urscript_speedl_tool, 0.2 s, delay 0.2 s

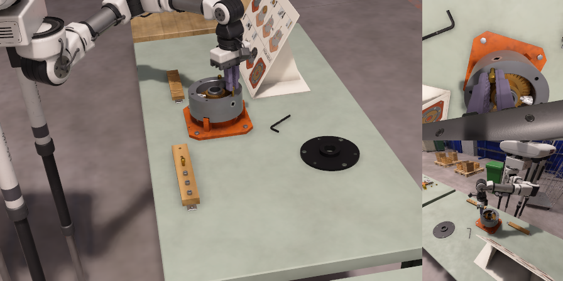R 8 834 1553, 0 100 0, -78 0 -62, 11. Base. Camera 976, -3 55 84, 100 6 0

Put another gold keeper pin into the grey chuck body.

speedl(in_tool([0.000, 0.001, 0.054, 0.00, 0.00, 0.00]), a=5)
rq_move(255)
set_base([0.000, 0.000, 0.00])
